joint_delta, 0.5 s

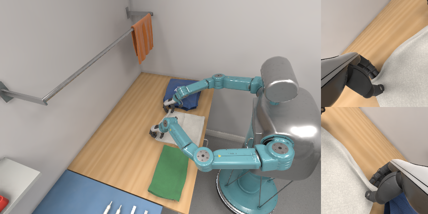R joints 89 23 -78 69 49 -64 48, 706 -138 796, -2 0 -100, 100 5 -2, 20, tips 15 27 124, 21 61 126, 4 63 125. L joints 90 18 -79 64 50 -63 46, 712 109 796, -2 0 -100, -100 8 2, 25, tips 15 -25 124, 21 -65 125, 4 -66 125. Torso joints 177. Base. Camera 420 728 1730, 27 -67 -69, -94 -33 -6

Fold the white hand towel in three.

R496513500530493490515482t500509501i500488499m500490500 L497513500531493490516488t500495501i500508500m500508500 B500500500
